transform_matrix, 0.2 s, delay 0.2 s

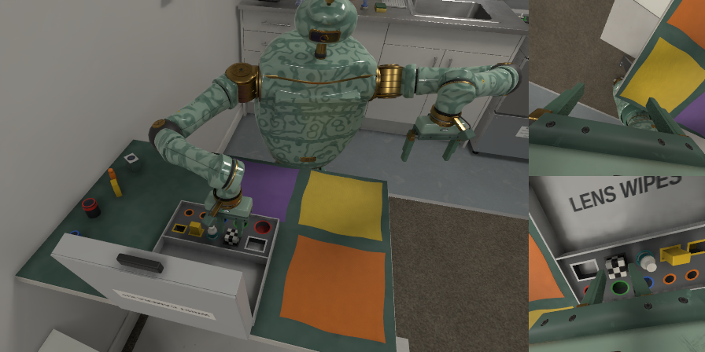R 552 -273 76, 0 0 -100, -26 -96 0, 40. L 410 275 208, 0 0 -100, 0 -100 0, 110. Base. Camera 1104 -216 798, -73 4 -69, 4 100 1
right matrix: 0.965 -0.264 0.001 0.552 -0.264 -0.965 0.000 -0.273 0.001 -0.001 -1.000 0.076; gripper: 0.040
left matrix: 1.000 0.001 0.003 0.410 0.001 -1.000 0.002 0.275 0.003 -0.002 -1.000 0.208; gripper: 0.110
base: 0.000 0.000 0.000

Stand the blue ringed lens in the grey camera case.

right matrix: 0.965 -0.263 0.004 0.551 -0.263 -0.965 -0.006 -0.279 0.006 0.004 -1.000 0.105
